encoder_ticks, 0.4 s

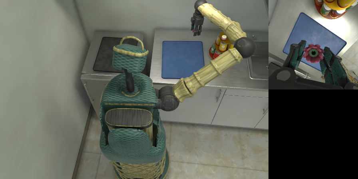R joints 155 53 28 103 -58 -81 103, 677 -434 284, 0 1 -100, -97 -24 -1, 51. Torso joints 654. Base. Camera -721 -163 1602, 54 10 -83, 7 -99 -8
3806,2657,2371,3219,1389,1130,3225,51,654,0,0,2048

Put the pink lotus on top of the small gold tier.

3832,2691,2340,3117,1372,1059,3172,41,654,0,0,2048
